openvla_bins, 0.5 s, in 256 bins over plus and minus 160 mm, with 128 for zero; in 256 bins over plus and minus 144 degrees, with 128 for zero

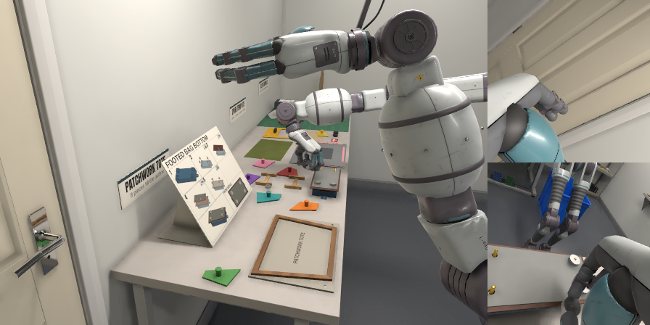R 268 31 1452, 2 93 36, 64 27 -72, 9, tips 24 36 133, 26 76 135, 9 55 82. L 12 -195 632, -73 -16 67, 65 -45 61, 119, tips 21 14 152, 30 -130 154, 6 -130 154. Base. Camera 636, -1 -93 -36

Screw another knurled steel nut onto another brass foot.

128 128 128 128 128 128 0 128 128 128 128 128 128 128 128 128 128 128 128 128 128 128 255 128 128 128 128 128 128 128 128 128 125 116 128
